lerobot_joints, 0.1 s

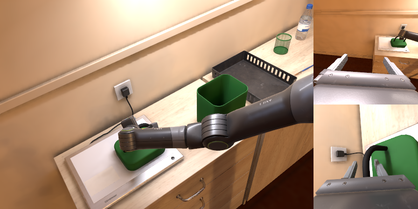R joints 48 9 35 -44 -77 -20, 693 -409 139, 17 -79 -59, -46 46 -76, 52. L joints 23 62 120 -104 62 -6, 558 296 441, 70 -51 -50, -64 -76 -11, 110. Torso joints 884. Camera 386 275 940, 21 -70 -68, -98 -19 -11
{"right_j1.pos": 48.5, "right_j2.pos": 8.9, "right_j3.pos": 34.7, "right_j4.pos": -43.9, "right_j5.pos": -77.5, "right_j6.pos": -20.0, "right_grip.pos": 47, "left_j1.pos": 23.0, "left_j2.pos": 61.6, "left_j3.pos": 119.8, "left_j4.pos": -104.0, "left_j5.pos": 62.3, "left_j6.pos": -6.1, "left_grip.pos": 100, "t1.pos": 883.7}

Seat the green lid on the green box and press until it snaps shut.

{"right_j1.pos": 49.5, "right_j2.pos": 9.6, "right_j3.pos": 31.3, "right_j4.pos": -43.7, "right_j5.pos": -75.1, "right_j6.pos": -18.7, "right_grip.pos": 47, "left_j1.pos": 22.9, "left_j2.pos": 61.7, "left_j3.pos": 119.8, "left_j4.pos": -103.9, "left_j5.pos": 62.2, "left_j6.pos": -6.1, "left_grip.pos": 100, "t1.pos": 883.8}
